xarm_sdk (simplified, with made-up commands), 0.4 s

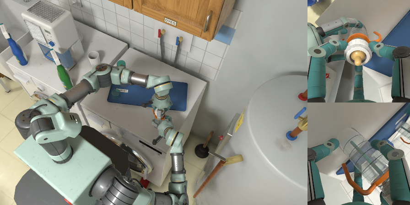R 499 -84 63, 43 60 -67, 38 55 74, 67, tips 0 -50 147, 33 16 152, -34 17 152. L 510 -67 155, -1 0 -100, 2 100 0, 46, tips 0 30 146, 28 -16 146, -27 -16 146. Base. Camera -41 -389 1252, 45 29 -85, 58 -81 2
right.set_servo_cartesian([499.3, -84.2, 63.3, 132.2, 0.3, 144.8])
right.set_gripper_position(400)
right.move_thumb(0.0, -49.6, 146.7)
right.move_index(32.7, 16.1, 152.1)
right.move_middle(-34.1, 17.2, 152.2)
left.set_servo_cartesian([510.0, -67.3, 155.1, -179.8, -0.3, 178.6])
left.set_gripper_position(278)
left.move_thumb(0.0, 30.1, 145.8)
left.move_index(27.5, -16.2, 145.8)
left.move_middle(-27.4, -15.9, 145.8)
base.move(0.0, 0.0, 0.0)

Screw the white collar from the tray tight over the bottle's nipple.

right.set_servo_cartesian([499.2, -83.7, 58.0, 132.9, 0.1, 144.9])
right.set_gripper_position(310)
right.move_thumb(0.0, -49.8, 146.7)
right.move_index(11.6, 9.3, 147.1)
right.move_middle(-11.8, 9.5, 147.1)
left.set_servo_cartesian([510.9, -67.5, 147.8, -179.7, -0.1, 150.4])
left.set_gripper_position(188)
left.move_thumb(0.0, 8.4, 136.5)
left.move_index(0.2, -0.1, 131.3)
left.move_middle(-0.1, 0.1, 131.3)
